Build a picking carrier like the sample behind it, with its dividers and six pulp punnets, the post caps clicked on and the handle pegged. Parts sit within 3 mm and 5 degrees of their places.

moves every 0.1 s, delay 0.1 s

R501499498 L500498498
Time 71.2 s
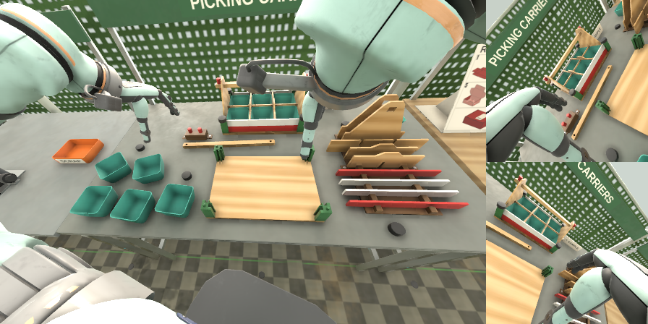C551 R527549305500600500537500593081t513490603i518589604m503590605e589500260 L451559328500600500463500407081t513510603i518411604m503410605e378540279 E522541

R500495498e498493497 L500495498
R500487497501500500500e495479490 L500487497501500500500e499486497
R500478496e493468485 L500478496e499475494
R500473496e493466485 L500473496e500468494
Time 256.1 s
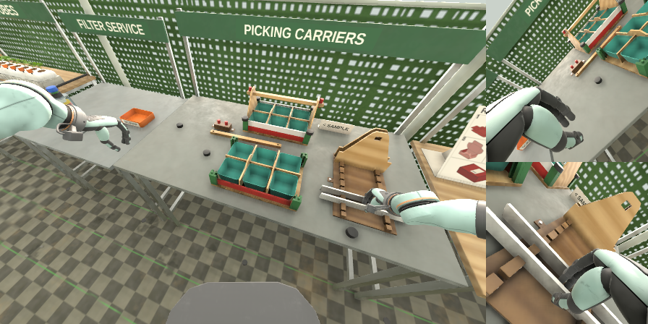C548 R610636320500600499533501594015t513525604i517553605m504553605e635543252 L412585344500600500467500406018t513476605i518445605m503446605e371543256 E500542

Rt500504500i500494500m500495500
hold
Rt500504500i500494500m500495500
Rt500504500i500494500m500495500
Rt500504500i500496500m500495500
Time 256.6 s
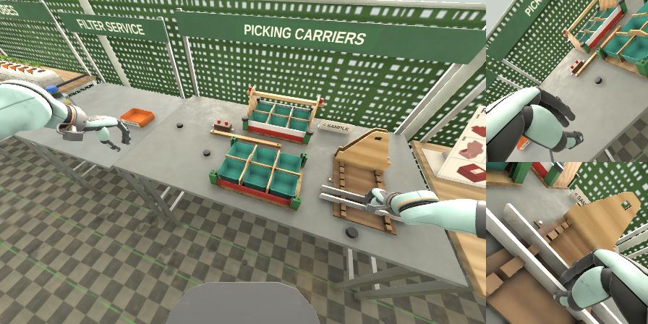C548 R610636321500600499533501594006t513530604i518548606m504548606e635543252 L412585344500600500467500406018t513476605i518445605m503446605e371543256 E500542

Rt500504500i500499499m500499500
Rt500501500i500495499m500499499
Rt500505498i500493498m500497498
Rt501509497i499490497m500495498
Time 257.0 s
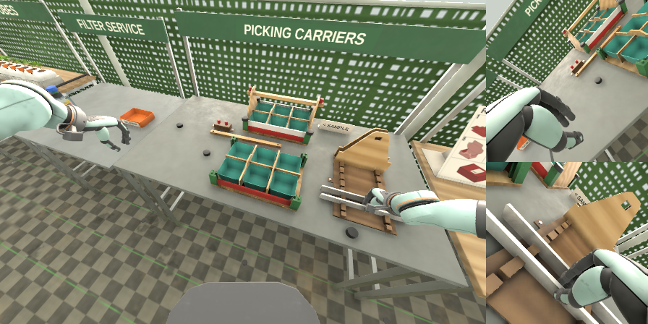C548 R610636321500600499533501594003t513531605i518546607m504547606e635543252 L412585344500600500467500406018t513476605i518445605m503446605e371543256 E500542

Rt501510496i499489496m500495498
Ri499490496
hold
hold
Ri499494498
hold
hold
Rt502509497
hold
Ri500494498
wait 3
R499491499
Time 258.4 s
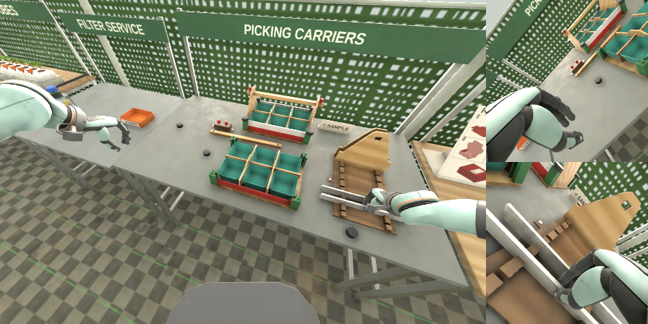C548 R610636320500600499533501594002t513532604i518546606m504546606e635543252 L412585344500600500467500406018t513476605i518445605m503446605e371543256 E500542

R499483499
R500475498
R500470499
R497465500
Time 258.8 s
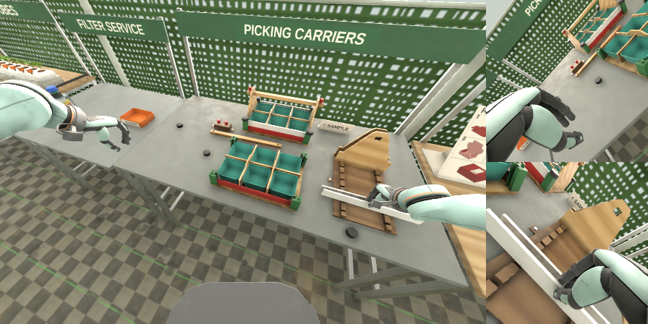C548 R610626320500600499533501594002t514532604i518546606m504546605e635537248 L412585344500600500467500406018t513476605i518445605m503446605e371543256 E500542

R491463501t501509497
R476473503t500509497
R461485506501500500500
R452491508e495513532
